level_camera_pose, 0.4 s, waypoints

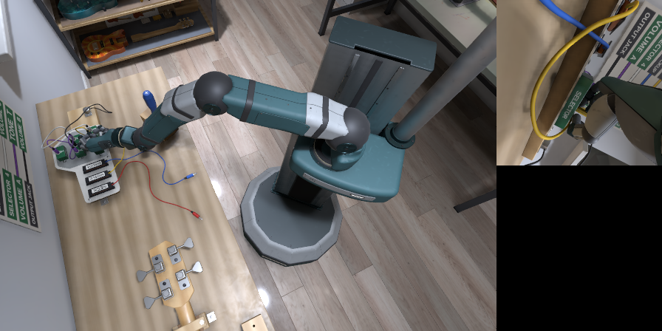R -520 853 519, -68 27 68, -72 -7 -70, 9, tips 17 30 106, 18 64 107, 6 43 74. Base. Camera 1712, 3 90 43, 100 -3 0
R370713380432527568428493430009t500500500i500500500m500500500 B500500500

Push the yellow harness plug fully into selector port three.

R370711379431527568429493430007i500499501
